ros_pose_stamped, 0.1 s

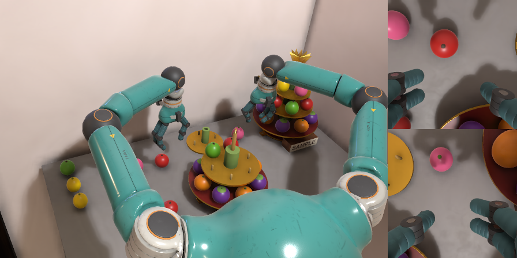R 626 -235 152, 20 0 -98, 1 -100 0, 36, tips 0 -27 146, 12 26 147, -12 26 146. L 594 79 129, -1 0 -100, 35 -94 0, 58, tips 0 38 146, 12 -37 147, -12 -37 146. Base. Camera -392 331 967, 75 -25 -61, -27 -96 6
right_pose: {position: {x: 0.6264, y: -0.2346, z: 0.1520}, orientation: {x: 0.995, y: 0.004, z: 0.098, w: 0.000}}
right_gripper: {position: 0.0363}
right_thumb: {thumb_x: 0.0000, thumb_y: -0.0272, thumb_z: 0.1455}
right_index: {index_x: 0.0115, index_y: 0.0263, index_z: 0.1468}
right_middle: {middle_x: -0.0115, middle_y: 0.0261, middle_z: 0.1464}
left_pose: {position: {x: 0.5942, y: 0.0787, z: 0.1295}, orientation: {x: -0.984, y: -0.179, z: 0.003, w: 0.001}}
left_gripper: {position: 0.0585}
left_thumb: {thumb_x: 0.0000, thumb_y: 0.0383, thumb_z: 0.1456}
left_index: {index_x: 0.0115, index_y: -0.0374, index_z: 0.1467}
left_middle: {middle_x: -0.0115, middle_y: -0.0372, middle_z: 0.1465}
base: {forward: 0.0000, left: 0.0000, turn_left: 0.000}

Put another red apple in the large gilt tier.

right_pose: {position: {x: 0.6264, y: -0.2347, z: 0.1521}, orientation: {x: 0.995, y: 0.004, z: 0.098, w: 0.000}}
right_gripper: {position: 0.0360}
right_thumb: {thumb_x: 0.0000, thumb_y: -0.0269, thumb_z: 0.1456}
right_index: {index_x: 0.0115, index_y: 0.0258, index_z: 0.1472}
right_middle: {middle_x: -0.0115, middle_y: 0.0265, middle_z: 0.1468}
left_pose: {position: {x: 0.6132, y: 0.1001, z: 0.1035}, orientation: {x: -0.992, y: -0.127, z: 0.001, w: -0.003}}
left_gripper: {position: 0.0586}
left_thumb: {thumb_x: 0.0000, thumb_y: 0.0381, thumb_z: 0.1456}
left_index: {index_x: 0.0115, index_y: -0.0378, index_z: 0.1468}
left_middle: {middle_x: -0.0115, middle_y: -0.0378, middle_z: 0.1465}
